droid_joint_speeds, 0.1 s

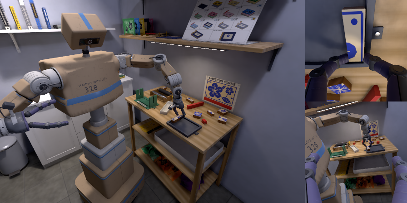R joints -9 57 53 115 -84 60 156, 263 -321 335, 20 98 -7, 95 -21 -24, 126, tips 0 -74 146, 0 74 147. L joints 96 22 -120 65 -73 3 118, 494 346 39, 7 24 -97, -96 28 0, 20, tips 0 19 145, 0 -18 146. Torso joints 502. Base. Camera 850 -507 634, -51 72 -46, 82 57 -1

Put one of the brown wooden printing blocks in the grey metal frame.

[0.00, 0.00, 0.00, 0.00, 0.00, 0.00, 0.00, 0.00, 0.000, 0.000, 0.000, 0.000, 0.000, 0.000, -0.06, -0.02, -0.01, -0.06, 0.05, -0.02, -0.02, 0.96, 0.000, 0.000, 0.000, 0.000, 0.000, 0.000, 0.000, 0.000, 0.000, 0.00]
